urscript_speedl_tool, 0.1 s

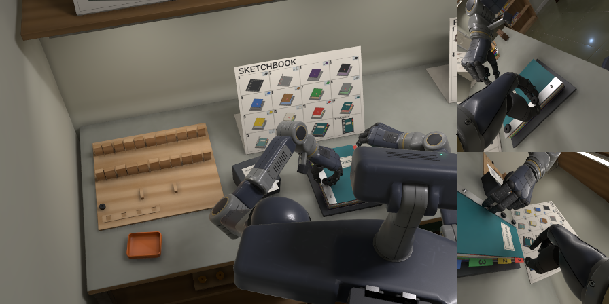R 376 1325 1095, -31 83 46, -86 -45 24, 9, tips 15 30 124, 15 64 126, 6 44 74, -10 40 66, -21 39 60. L 244 1360 992, -1 100 1, -100 -1 3, 19, tips 15 -30 124, 24 -63 126, 6 -64 125, -10 -42 56, -22 -42 51. Base. Camera 1422, -3 77 63, 100 4 0

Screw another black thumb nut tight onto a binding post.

speedl(in_tool([0.000, 0.000, 0.000, 0.00, 0.00, 0.00]), a=5) # right
rq_move(231) # right
set_thumb([0.000, 0.000, 0.000]) # right
set_index([0.000, 0.000, 0.000]) # right
set_middle([0.000, 0.000, 0.000]) # right
set_ring([0.000, 0.000, 0.000]) # right
set_little([0.000, 0.000, 0.000]) # right
speedl(in_tool([0.003, -0.002, 0.004, 0.02, 0.01, -1.95]), a=5) # left
rq_move(199) # left
set_thumb([0.000, 0.000, 0.000]) # left
set_index([0.000, 0.000, 0.000]) # left
set_middle([0.000, 0.000, 0.000]) # left
set_ring([0.000, 0.000, 0.000]) # left
set_little([0.000, 0.000, 0.000]) # left
set_base([0.000, 0.000, 0.00])
